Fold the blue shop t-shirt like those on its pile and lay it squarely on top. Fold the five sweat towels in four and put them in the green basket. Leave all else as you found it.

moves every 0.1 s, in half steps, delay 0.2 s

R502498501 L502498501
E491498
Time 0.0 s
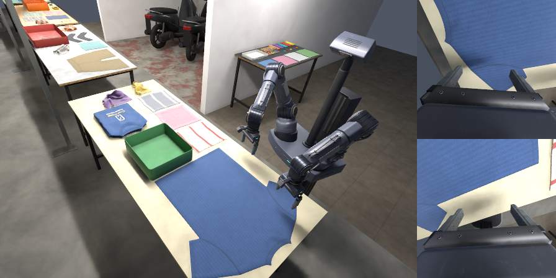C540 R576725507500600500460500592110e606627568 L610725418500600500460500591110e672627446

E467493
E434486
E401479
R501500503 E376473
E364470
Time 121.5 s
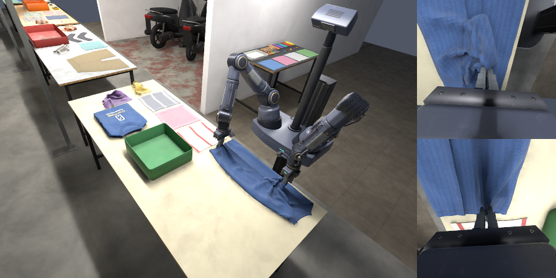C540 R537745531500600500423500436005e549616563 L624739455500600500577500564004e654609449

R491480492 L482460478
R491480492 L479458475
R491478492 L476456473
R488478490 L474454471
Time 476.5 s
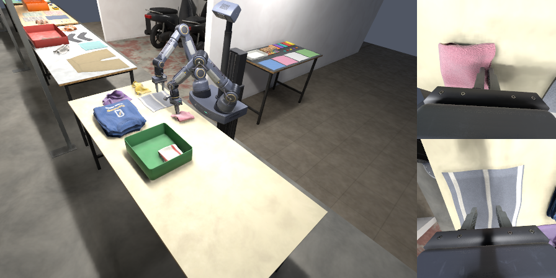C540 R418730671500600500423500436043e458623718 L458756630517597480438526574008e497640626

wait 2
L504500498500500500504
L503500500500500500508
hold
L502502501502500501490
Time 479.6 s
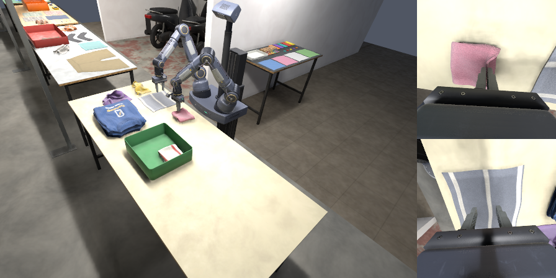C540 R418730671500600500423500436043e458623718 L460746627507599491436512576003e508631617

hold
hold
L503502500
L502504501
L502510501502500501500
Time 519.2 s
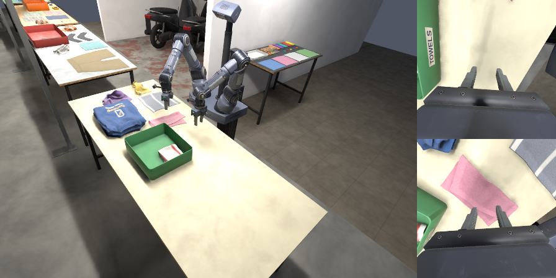C540 R441729610500600500516500599042e462627672 L499730567500600500565500576045e557623589

R529512518500534500500 L498498496500510500496
R532514518500534500500 L498498493499510502500
R533516517500534500500 L498498493499512502500
R531516515500530500500 L497498495500510500500
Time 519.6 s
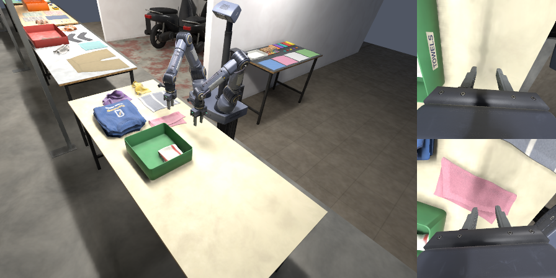C540 R446731613500600500537500593039e467625673 L499730566500600500570500572045e556623588

R528516513500526500500 L497500497500508500500
R521512509500518500500 L498500499500506500500
R513508506498512499500 L500498500500504500500
R507504504
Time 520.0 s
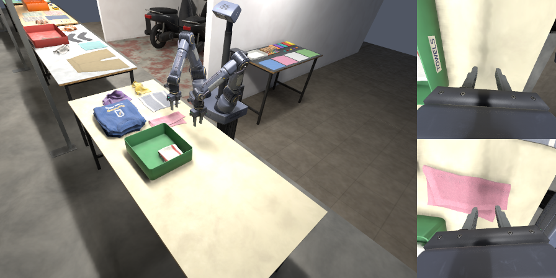C540 R453735617499600500560500580039e471624672 L498730564500600500576500566041e556624588

R503500503500502500500
hold
hold
B499500500
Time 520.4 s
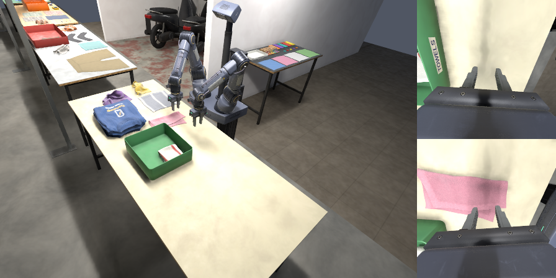C540 R455736617500600500565500576039e472624672 L498730564500600500577500564041e556624587

B490500500
B476500500
B465500501
R505496507 B463500501
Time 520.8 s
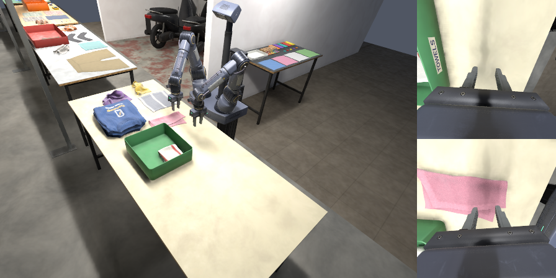C540 R455736618500600500565500576039e473624673 L498730564500600500577500564041e557624588

B474500501
hold
hold
hold
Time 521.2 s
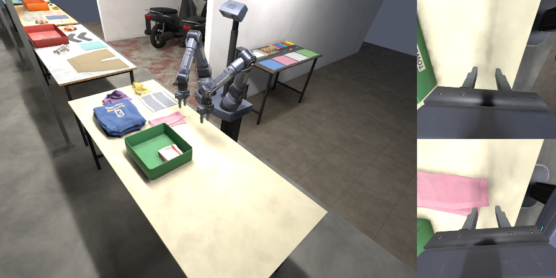C540 R467735628499600500564501577039e483623682 L511729574499600500577500564041e568624597

hold
hold
hold
hold
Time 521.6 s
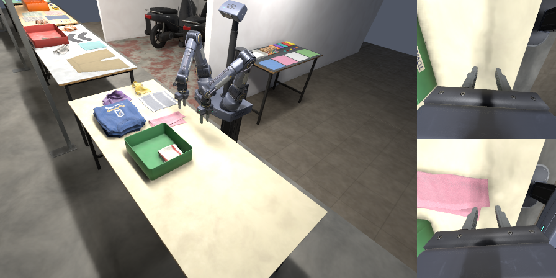C540 R466736627500600500564500577039e483624681 L509730573500600500576500564041e567624597

hold
R502500501500496500500 L500498503500496500500
R502502501500492500500 L497500503500492500500
R502504501500484500500 L495500503500484500500
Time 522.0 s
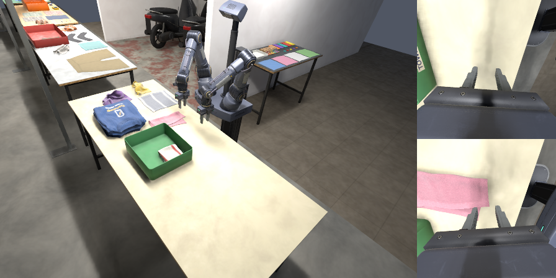C540 R466736627500600500564500577039e483624682 L510730573500600500576500565041e568624597

R502506501500476500500 L491502505500476500500
R502508501503470500500 L489502507500472500500
R502508501503468500500 L489502507500468500500
R503508500502466501500 L489502504500466500500
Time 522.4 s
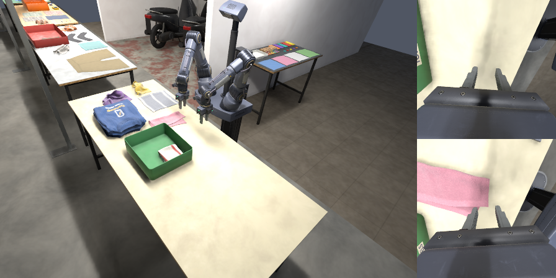C540 R467737627500600500553500585039e482624681 L508730574500600501567500574041e566624597

R504510501500466500500 L488502505499466502500
R504510501501466498500 L489504507500466500500
R502510501503466500500 L489504507500466500500
R503508500502466501500 L488504505500466500500
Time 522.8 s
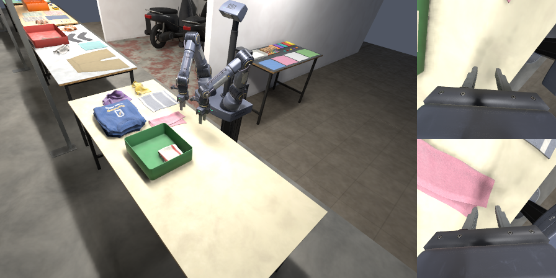C540 R467740626500600502530498595039e480625680 L506731574499600500546500589041e564624597

R503510500502466501500 L489502507500466500500
R502510501503466500500 L488502508500466500500
R503508500501468498503 L488504505498468499500
R503508500500468500500 L488504505498466499500
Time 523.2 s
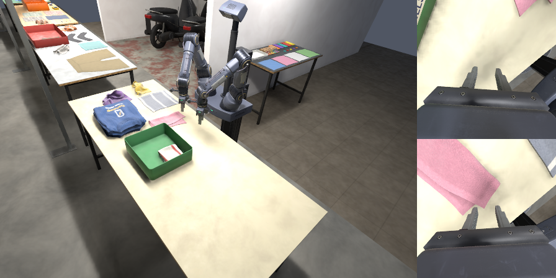C540 R468742626499600503505497600039e478627678 L503732576500600500523500597041e561624597

R502510501502466501500 L488502505500466500500
R502510501503466500500 L489502507499466502500
R503508500501466498500 L489504507500466500503
R503508500500466500500 L489504507500466500500
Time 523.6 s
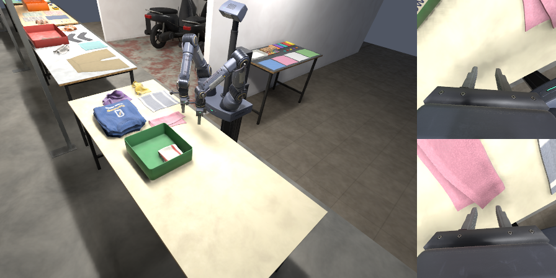C540 R468744626498600504484496599042e476628677 L500733576500600500501500600041e557625598

R503510500502466501500 L488502505500466500500
R503510500503466500500 L489502507500468500500
R503510500503468500500 L489502507500468500500
R502508501502470501500 L491502505500470500500
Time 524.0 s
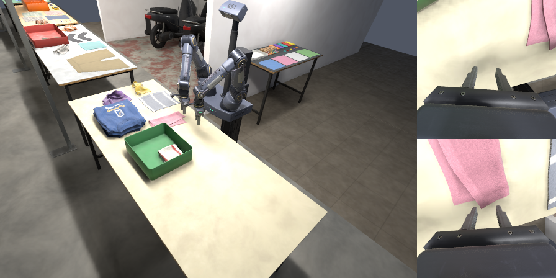C540 R468746625497600505457494590042e474630676 L498734577500600500473500596044e554625599

R502506501500474500500 L491502505499474502500
R502504501500480500500 L493502505499480502500
R502502501500488500500 L497500503500488500500
hold
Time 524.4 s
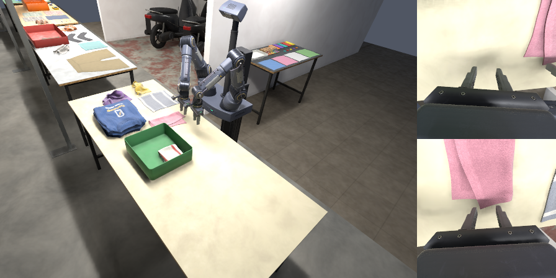C540 R468748625496600505439493579042e472631675 L495735578500600500453500588044e551625599

R502500501
L500500503
hold
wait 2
R502504501
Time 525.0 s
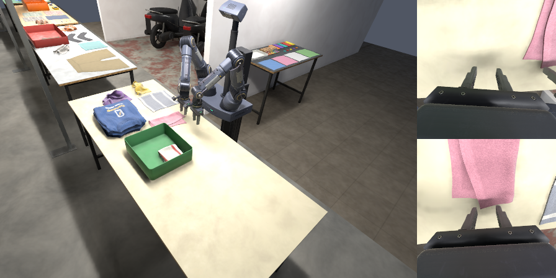C540 R469748625496600505436493577042e472631674 L495735578500600500450500587044e550625600

R502510501
R502516501
R503518500
R503518500
R502518501
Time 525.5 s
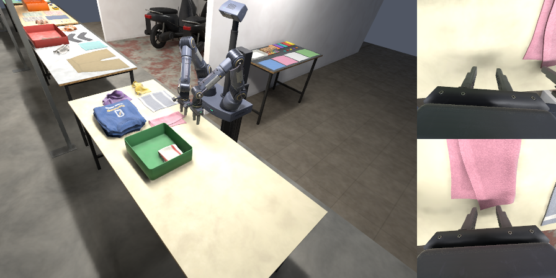C540 R469750625496600505436493577042e472632673 L495735578500600500450500587044e550625600

R502516501500500500500
R502516501
R500512503
R500512503
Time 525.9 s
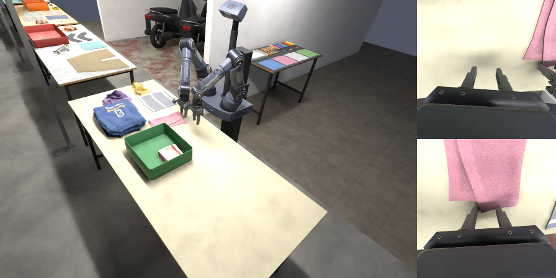C540 R469754625496600505436493576042e472634670 L495735578500600500450500587044e550625600

R499510502
R499508502
hold
hold
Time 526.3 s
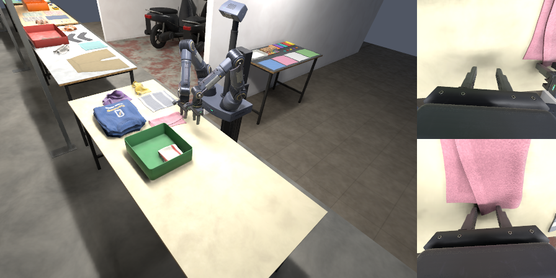C540 R469757625496600505436493577042e471636668 L495735578500600500450500587044e550625600

R500504503500500500497
hold
hold
R500504503498500499494
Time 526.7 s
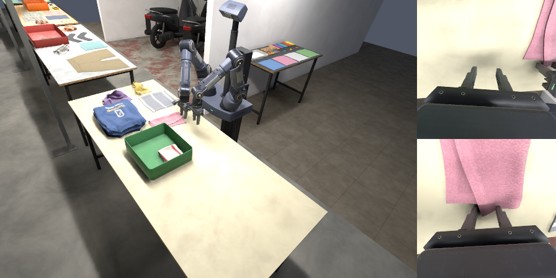C540 R469757625495600505436493577042e472636668 L495735578500600500450500587044e550625600

hold
hold
hold
R502504501501500498495
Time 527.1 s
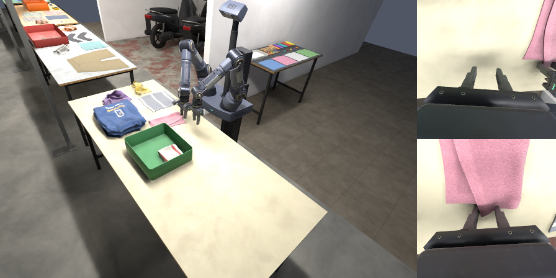C540 R469757625495600505436493577037e472636668 L495735578500600500450500587044e550625600

hold
R502504501498498499496
hold
R503504503498500499496
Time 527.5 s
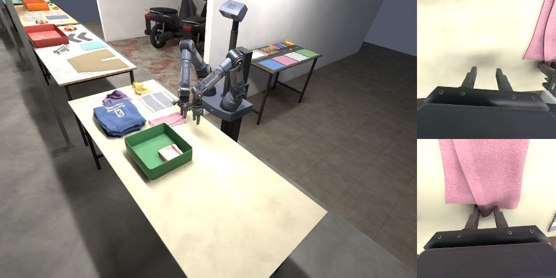C540 R469757625495600506436492577029e472636668 L495735578500600500450500587044e550625600

hold
R503504503501500498495
hold
R503504500498500499496
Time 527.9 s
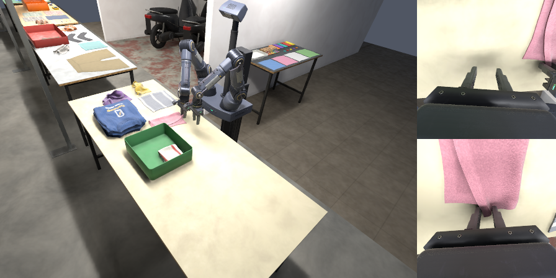C540 R469757625495600505436493577021e472636668 L495735578500600500450500587044e550625600

hold
R503504503498498499496
hold
R503506503501500498495
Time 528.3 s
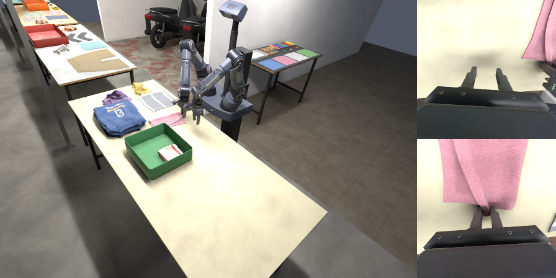C540 R469757625495600505436493577015e472636668 L495735578500600500450500587044e550625600

hold
R503504503498500499495
hold
hold
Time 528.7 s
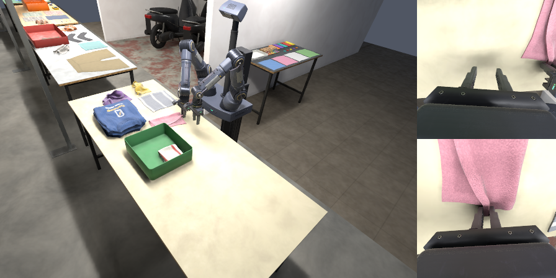C540 R469757625495600506436492577012e472636668 L495735578500600500450500587044e550625600

R502506501501500498500
hold
R503504503501500498490
hold
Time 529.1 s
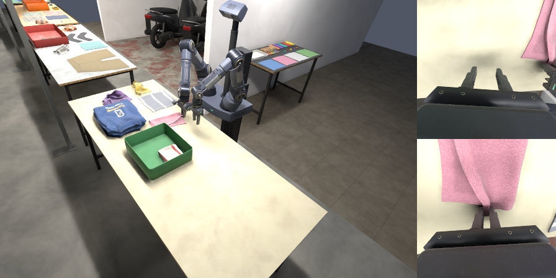C540 R469757625495600505436493577012e472636668 L495735578500600500450500587044e550625600

hold
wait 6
R503500503498500499500
R502492501497500497500
R500480503
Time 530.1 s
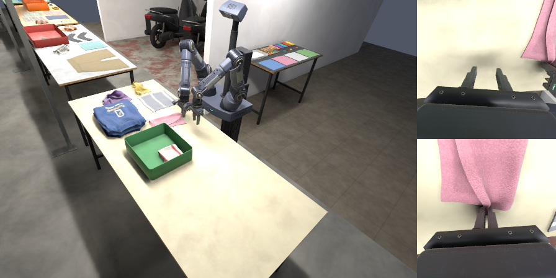C540 R469757625495600506436492577004e472636668 L495735578500600500450500587044e550625600

R499468504495500496500
R496460507494500495500
R491454511494498495500
R487454515495500496500
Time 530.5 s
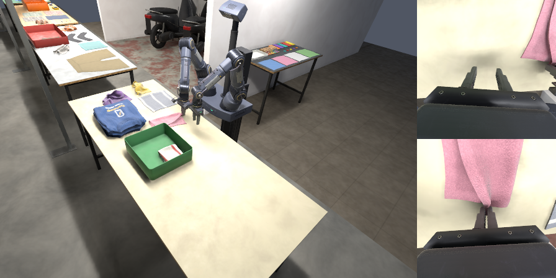C540 R468752625497600503436496577004e471633672 L495735578500600500450500587044e550625600

R485456519497500497500
R481460523
R477462525
R474466528
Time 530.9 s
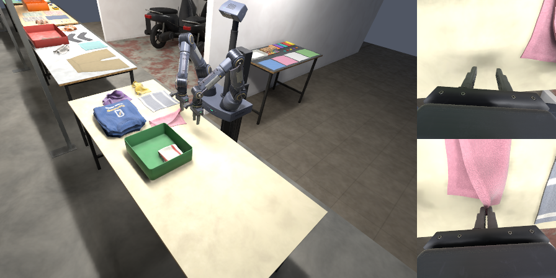C540 R465743628500600500436500577004e469629682 L495735578500600500450500587044e550625600

R473472532
R471480535
R468486536
R467494537
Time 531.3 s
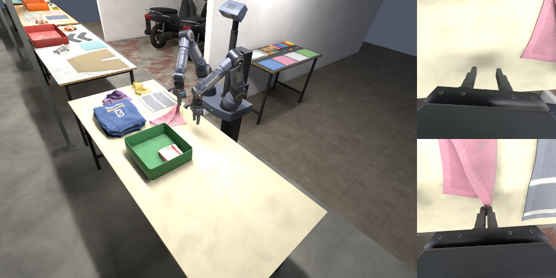C540 R459736634500600500436500577004e469626691 L495735578500600500450500587044e550625600

R467500537
R469506537
R471510535
R473512532
